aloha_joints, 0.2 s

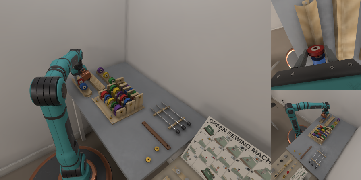R joints -82 -4 109 0 75 149, 140 543 68, 0 0 -100, 92 39 0, 55. Camera 246 -585 811, 24 76 -61, 96 -26 6
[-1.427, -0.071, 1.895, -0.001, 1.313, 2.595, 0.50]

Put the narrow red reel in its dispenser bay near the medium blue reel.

[-1.400, -0.095, 1.825, 0.000, 1.407, 2.567, 0.41]
